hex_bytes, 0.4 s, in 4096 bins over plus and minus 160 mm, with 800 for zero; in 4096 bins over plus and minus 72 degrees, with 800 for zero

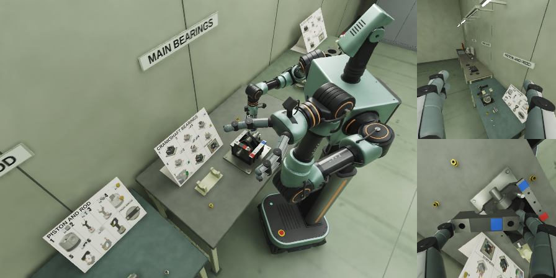R 189 1101 1047, 0 100 0, 20 0 -98, 102, tips 0 -60 146, 12 58 147, -12 59 147. L 52 436 334, -90 17 -40, -40 6 92, 126, tips 0 75 145, 12 -74 147, -12 -74 147. Base. Camera 1315, -5 77 64, 100 7 0

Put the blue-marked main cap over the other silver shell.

8649D77F07FA8054E54F48008008008008008008008008007FE7F7802800800800000800800800800800800800800800800800800
